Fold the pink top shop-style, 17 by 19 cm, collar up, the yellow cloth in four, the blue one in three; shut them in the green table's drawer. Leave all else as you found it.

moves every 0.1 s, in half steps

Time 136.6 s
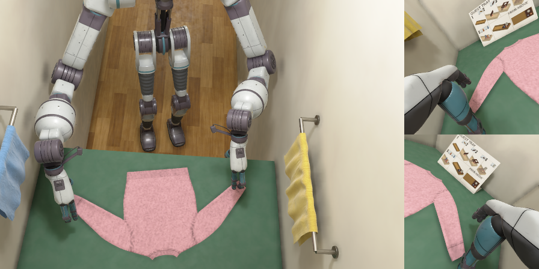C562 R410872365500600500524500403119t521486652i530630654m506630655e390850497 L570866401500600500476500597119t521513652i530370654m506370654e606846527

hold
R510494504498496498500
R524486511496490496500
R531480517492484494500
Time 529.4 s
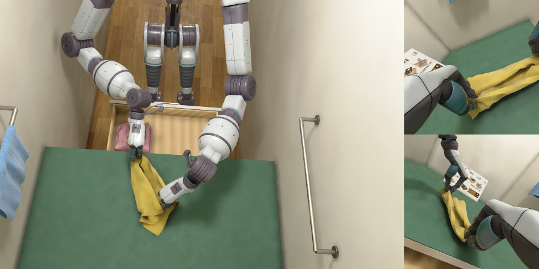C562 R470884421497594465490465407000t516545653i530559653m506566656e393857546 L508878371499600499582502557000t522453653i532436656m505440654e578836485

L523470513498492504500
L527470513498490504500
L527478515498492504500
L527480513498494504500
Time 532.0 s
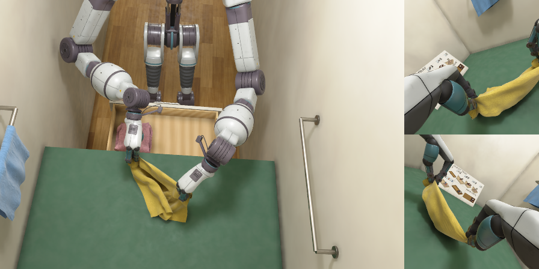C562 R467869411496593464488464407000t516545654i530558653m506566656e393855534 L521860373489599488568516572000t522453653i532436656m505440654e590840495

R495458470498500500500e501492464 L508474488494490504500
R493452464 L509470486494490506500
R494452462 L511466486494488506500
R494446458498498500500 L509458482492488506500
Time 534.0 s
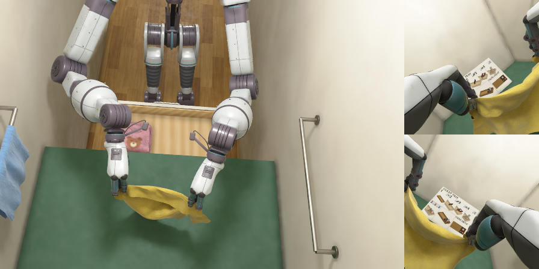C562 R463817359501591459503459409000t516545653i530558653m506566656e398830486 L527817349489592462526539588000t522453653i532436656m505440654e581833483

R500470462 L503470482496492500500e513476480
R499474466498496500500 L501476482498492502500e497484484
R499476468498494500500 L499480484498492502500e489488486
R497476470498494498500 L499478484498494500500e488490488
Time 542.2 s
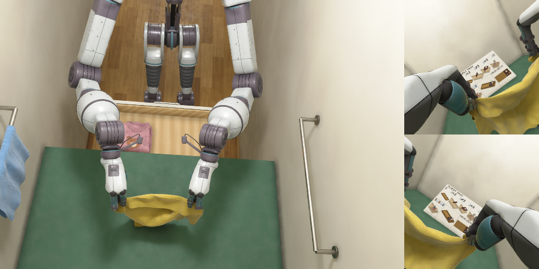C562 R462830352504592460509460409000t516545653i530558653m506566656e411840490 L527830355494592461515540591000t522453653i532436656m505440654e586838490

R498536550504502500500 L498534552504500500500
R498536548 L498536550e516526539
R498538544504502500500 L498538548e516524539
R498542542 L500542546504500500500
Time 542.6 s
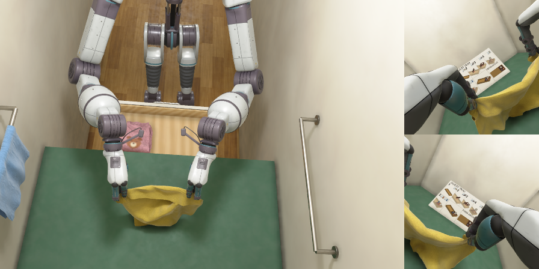C562 R462838363503593462508462408000t516545653i530558653m506566656e409846499 L527838366494592462515538591000t522453653i532436656m505440654e589844499

R498542540504500500500 L500542546
R498542540 L500542546504500498500
R500544540 L498544546
R500544540504500500500 L498544544504500500500
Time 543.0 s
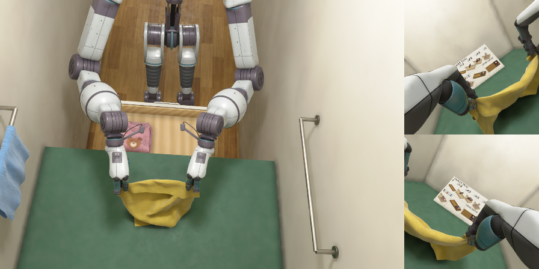C562 R461847372503593463508463407000t516545653i530558653m506566656e407851508 L527847376494593464515536592000t522453653i532436656m505440654e591849509

R500544540 L498544544504500500500
R500542540504498500500 L500544542
R500544540504498500500 L500544542504500498500
R500542538504500500500e488510538 L500542542
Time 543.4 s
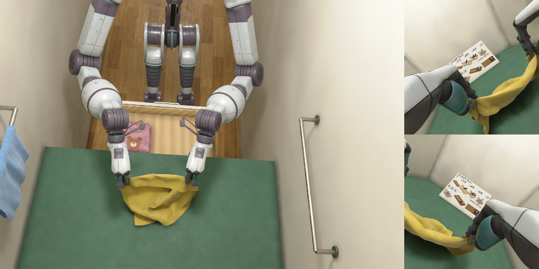C562 R461856381503594466509466406000t516545653i530558653m506566656e405854518 L527857386495594467515534593000t522453653i532436656m505440654e593854518

R499540536504502502500 L498540540504500500500
R499540536506502502500 L500542538506500500500
R501540536 L501540536
R501536534504500500500 L499534534504500498500
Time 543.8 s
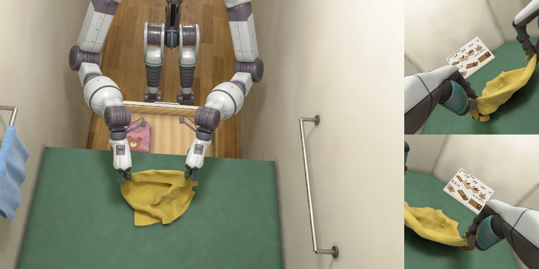C562 R461865389502595469508469405000t516545653i530558653m506566656e403857525 L526865394495595469515531594000t522453653i532436656m505440654e594857526

R501534534506502500500 L499534532504500498500
R499532530 L499532530504500498500
R501532528504502500500 L501534530506500500500e509506524
R501530526504502500500 L501530526e509504520
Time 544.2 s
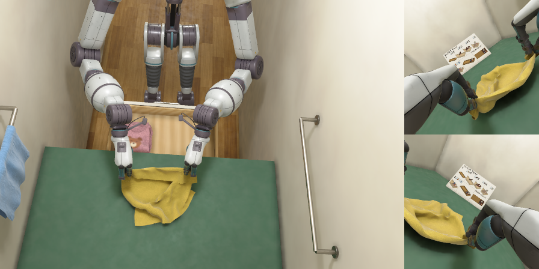C562 R461872395502596471507471404000t516545653i530558653m506566656e403859532 L526872400495596472516529595000t522453653i532436656m505440654e595859532

R501526524504500500500 L501526524504500498500
R499524524504500500500 L499524524504500498500
R499524522506502500500 L499522522504500500500
R501524520 L499524520504500500500
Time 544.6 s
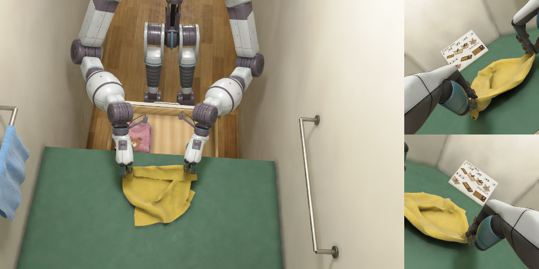C562 R461878401502597475506475403000t516545653i530558653m506566656e403860537 L526878407496597475516525595000t522453653i532436656m505440654e596860537

R501520518504500500500 L501520518504500498500
R499520518504500500500 L501518516
R499518516 L499518516504500500500
R499516516504502500500 L499518516
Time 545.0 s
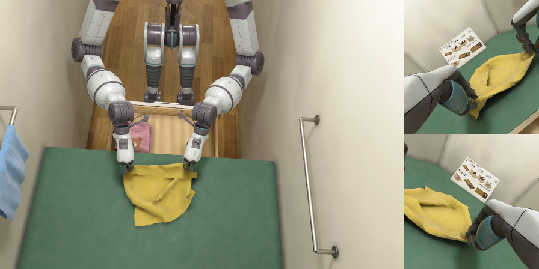C562 R461882405502597477506477403000t516545653i530558653m506566656e403861541 L526882410496597477516523596000t522453653i532436656m505440654e596861540

R499516514 L499516516502500500500
R499516514 L501514514502500500500
L500510508
R500502502
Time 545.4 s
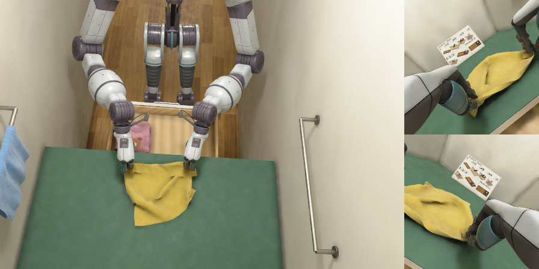C562 R461885408501598478505478403000t516545653i530558653m506566656e403861543 L526885413496598479516522596000t522453653i532436656m505440654e597861543

R500500498502500500500 L500500500
hold
hold
hold
hold
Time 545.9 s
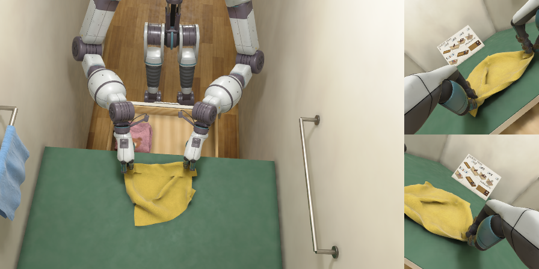C562 R461885408501598479505479402000t516545653i530558653m506566656e403861543 L526885413496598479516522596000t522453653i532436656m505440654e597861543

R500498502 L500500502
L500498504
R500498502
L500500500
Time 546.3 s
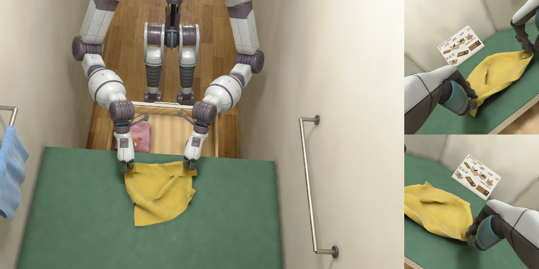C562 R461885408501598479505479402000t516545653i530558653m506566656e403861543 L526885414496598479516522596000t522453653i532436656m505440654e597861543

hold
hold
hold
Rt508528490i499486494m501490495 Lt502475490i497520492m502506497
Rt507514495i500500499m500501497 Lt501488495i498506497m501495499
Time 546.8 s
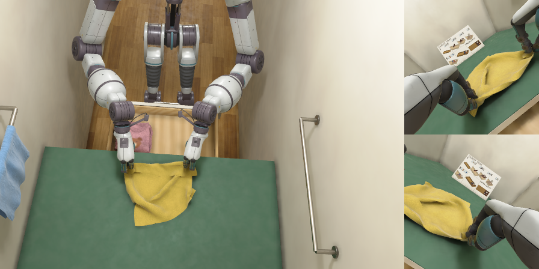C562 R461885408501598479505479402000t516546653i531558654m506566656e403861543 L526885414496598479516522596000t522453653i532436655m506440654e597861543

Rt505492499i500517502m500510497 Lt499510500i499486500m500485501
Rt505481500i500528502m500526501 Lt499521500i499477500m500472501
Rt504477500i499528500m500522500 Lt500525501i499477500m500475501
Rt501485500i499516499m500514500 Lt500515500i499484499m500486500
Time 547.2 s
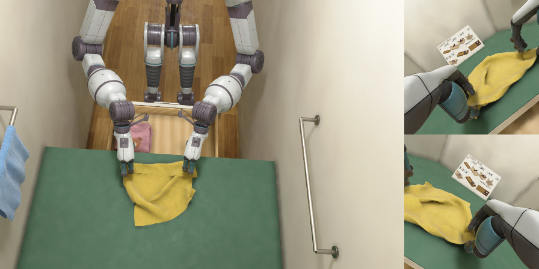C562 R461885408501598479505479402034t521530653i530583655m506588655e403861543 L526885414496598479516522596034t521469653i530416656m506415655e597861543

Rt500495500i499508499m500503499 Lm500494500
Li500498499m500498500
Lm500499500
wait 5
Lt500499500
hold
hold
hold
hold
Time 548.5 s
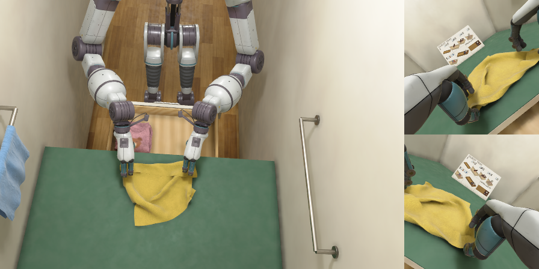C562 R461885408501598479505479402045t521525653i529590654m506591654e403861543 L526885414496598479516522596044t522474653i530410654m506410655e597861543

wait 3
R500494498 L500494500
R500476492 L502478498502498498500
R501456486502498500500 L502464494504496498500
R503450480504496500500 L502456490
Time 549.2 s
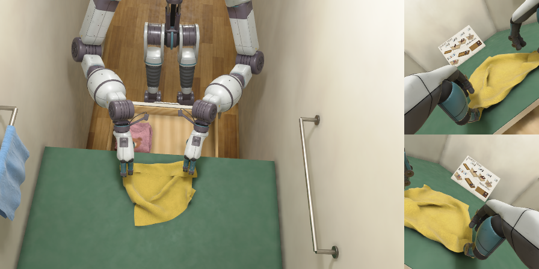C562 R461880407501598479505479402045t521525653i529590654m506591654e403860540 L527881413497598480515520597044t522474653i530410654m506410655e596861541

R505454476506494500500 L505458486504496500500
R507464468508494500500e492482442 L507464482506496500500
R510474458508492502500 L507468476506496500500
R510480448508492502500 L509474468508494498500
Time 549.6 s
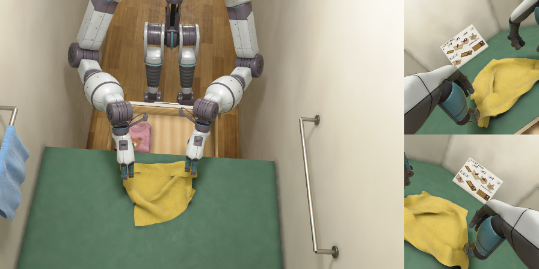C562 R463872400501599484510484402045t521525653i529590654m506591654e402857527 L528873410497599483512517598044t522474653i530410654m506410655e595859534

R512482442508492500500 L512478460510494498500
R515482435510492500500 L514482453510494498500e490480442
R517484429510492502500 L516484447510494498500
R517486425508492502500 L516486443510494500500
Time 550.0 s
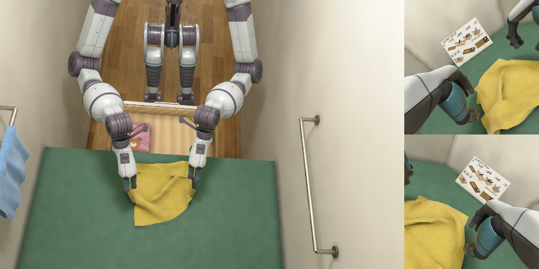C562 R466868386501600492516492402045t521525653i529591654m506591654e406851510 L531868400499600491507509599044t522474653i530410654m506410655e592856522

R517492427508492500500 L516490443510494500500
R517494429506492500500 L518492445508496498500
R517494431504494500500 L516492447506496498500
R517496437504496500500 L514496449504496500500
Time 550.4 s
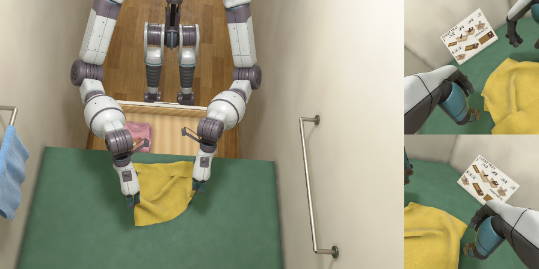C562 R469867371500600498522498402045t521525653i529591654m506591654e413845495 L535867388500600498504502600044t522474653i530410654m506410655e589851510

R514498447504496500500 L512498456504496500500
R505498470 L509498476
L502498494
hold
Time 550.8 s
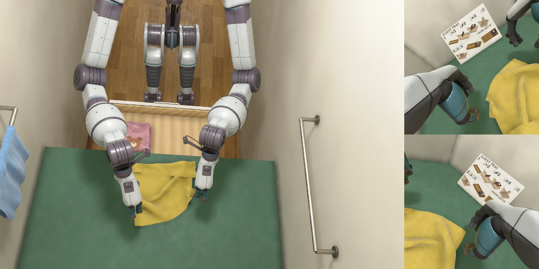C562 R471867363500600500524500403045t521525653i529591654m506591654e417841488 L537867382500600500502500600044t522474653i530410654m506410655e587848505

hold
hold
hold
R502504498 L500504498
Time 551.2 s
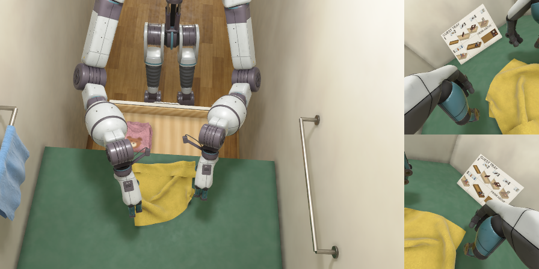C562 R471867364500600499524499403045t521525653i529591654m506591654e416841488 L536867382500600500502500600044t522474653i530410654m506410655e588848505

R502504498 L500502498
hold
L500500500
hold
hold
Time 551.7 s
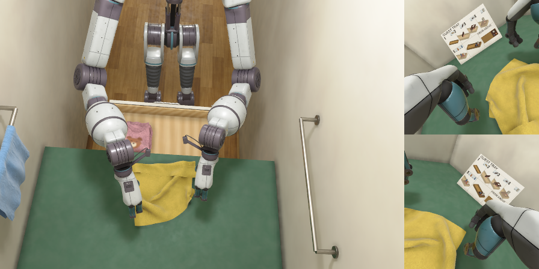C562 R471867364500600499524499403045t521525653i529591654m506591654e417841488 L537867382500600499502501600044t522474653i530410654m506410655e587848505

R496502512 L500502506
R491504530500504500500 L497506516500502500500
R486508547500508500500 L497508526
R486510555500510500500 L497506530
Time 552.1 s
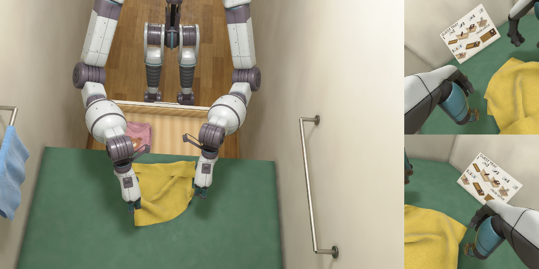C562 R470868368500600499522499402045t521525653i529591654m506591654e414844493 L536868384500600500503500600044t522474653i530410654m506410655e588850508

R484510561500510500500 L497508534500502500500
R481512567502510500500 L495512536
R481514571502510500500 L496514538500502500500
R479512575500512500500 L496514542500502500500
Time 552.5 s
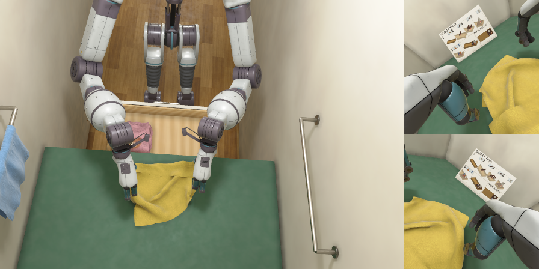C562 R466870383500600499513499401045t521525653i529591654m506591654e409850506 L535870393500600499504501600044t522474653i530410654m506410655e590853514

R479512577502512500500 L494512542502504500500
R481512573502512500500 L494512540
R481512567502512500500 L495510536500502500500
R484514561502510500500 L497512534e515506525
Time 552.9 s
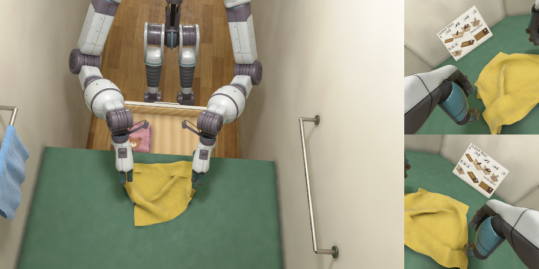C562 R461873400501600499504499400045t521525653i529591654m506591654e404855520 L534873402500600499506501600044t522474653i530410654m506410655e592855521

R486510553502508502500 L497510528500502500500e513504519
R488508548502508502500 L497508526
R491506534 L497506518
R495504514500502500500
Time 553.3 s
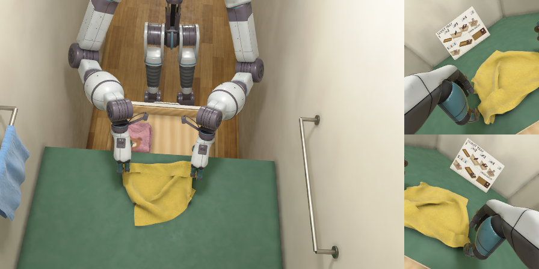C562 R459875410500600499498499400045t521525653i529591654m506591654e402857529 L533874407499600499507501600044t522474653i530410654m506410655e594857525

hold
hold
hold
hold
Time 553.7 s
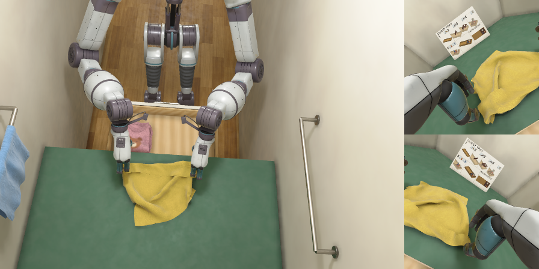C562 R459875410500600499498499400045t521525653i529591654m506591654e402857529 L533875407500600499507501600044t522474653i530410654m506410655e594857525

R500498502 L500500502
R500496502 L500498502
L500498502
hold
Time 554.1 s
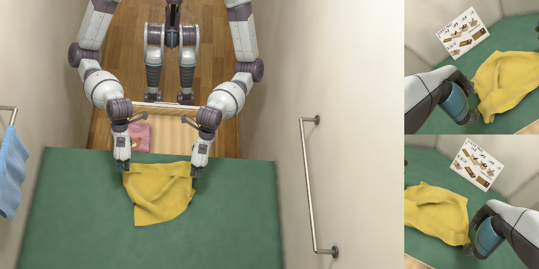C562 R459874410500600499498499400045t521525653i529591654m506591654e402857529 L533874407500600499507501600044t522474653i530410654m506410655e594857525

hold
R498506502t500503500i500499500m500499500 L498506504t500499500m500502500
R498514506t500505500i500495500m500495500 L496514510500498500500t500496500i500504500m500505500
R496520508 L494520512m500504500
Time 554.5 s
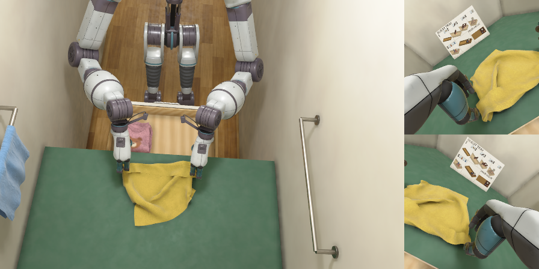C562 R458876411500600499498499400039t521529653i529588655m506588654e401858530 L533876409500600499506501600039t522472653i530412654m506413655e594857527

R496522506t500506500i500497500m500499500e492500512 L494520512500496500500
R496524504t500501500m500499500 L496522510i500500501m500501500
R496528506t500502500i500498500m500499500 L496526510500496500500t500495499i500502499m500503499
R498528504t500498500i501500500 L496528508500496500500t500501500i500499500m500501500
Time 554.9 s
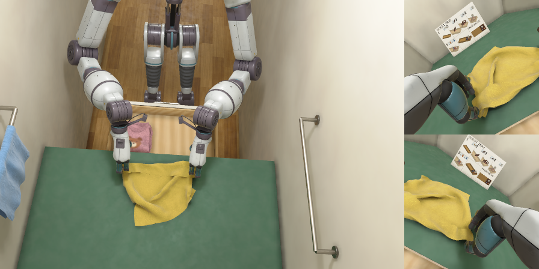C562 R457882412500600499498499400033t521532653i529585654m506586654e400858533 L531882411499600500503500600033t522468653i530414654m506416654e593859530

R498526502 L498528506500496500500t500498500i500503500m500501500
R500526500i500501500 L500526502t499502501i500499501m500498501
R500524500 L500524500t500499500m500501500
R500522500 L500522500t500501500i500499500m500499500
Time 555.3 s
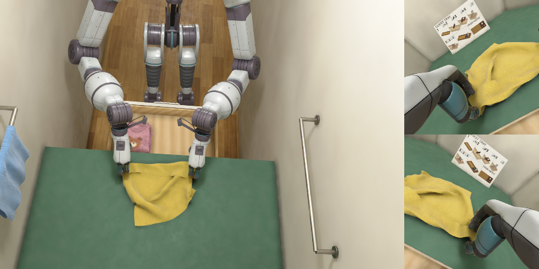C562 R457887412500600499498499400035t521530653i530586654m506586654e401859535 L531886411499600500502500600035t521469653i530414655m506415655e592860532

R500518500 L500520500
R500512500 L500514500i500501500
R500508500 L500508500
R500508500 L500506500
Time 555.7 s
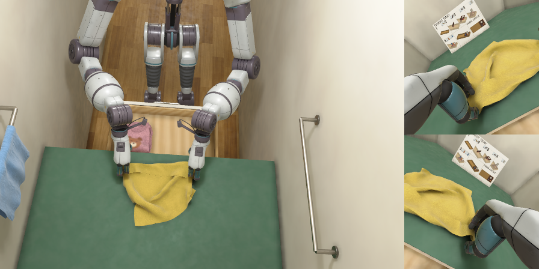C562 R457890412500600499498499400035t521530653i530586654m506586654e401859536 L531890411500600500502500600035t521470653i530414655m506414655e591861533

R500508500 L500508500
R500508500 L500508500
R500508500 L500508500
R500508500 L500508500
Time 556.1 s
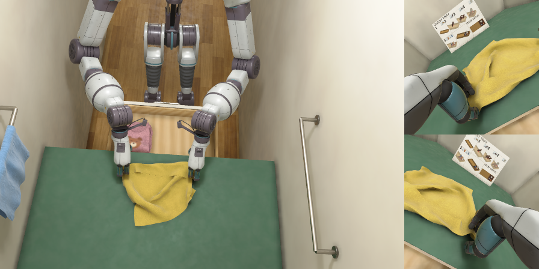C562 R457892412500600499498499400035t521530653i530586654m506585654e401859537 L531891411499600499502501600035t521470653i530414655m506414655e591861534

R500506500 L500508500
R500504500
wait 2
R500504498t500503500i500498500m500498500 L500504498t500498500i500503500m500503500
R500504496t500505500i500496500m500496500 L500504496t500496500i500506500m500505500
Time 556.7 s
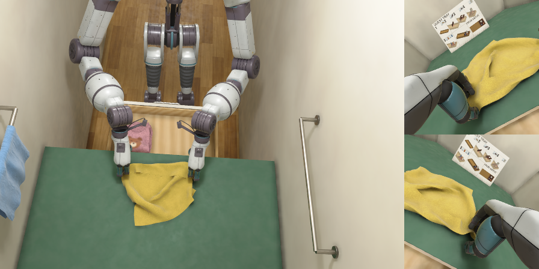C562 R457892412500600499498499400035t521530653i530585654m506585654e401859537 L531892411499600499502501600034t521470653i530415655m506415654e591861534

R500504494i500496500m500496500 L500504494m500505500
R500504492t500505500i500495500m500496500 L500504492t500496500i500506500m500505500
R500504492t500505500i500495500m500496500 Lt500496500i500507499m500505500
R500504492t500505500i500495500m500496500 L500506494t500495500i500507499m500505500
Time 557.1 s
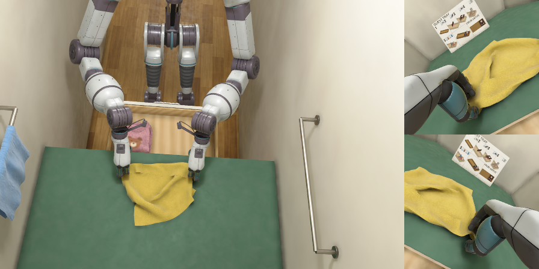C562 R457892411500600499498499400026t521534654i530581655m506580654e402859536 L531891410499600499502501600027t521468653i530420655m506421655e591861533

R500504494t500506500i500495500m500496501 L500506492t500494500i500507500m500505500
R500504494t500506500i500495500m500496501 L500506492t500498500i500506500m500505500
R500504492t500506500i500494500m500495500 L500506492i500506500m500505500
R500504492t500506500i500494500m500494500 L500506492i500508499m500505500
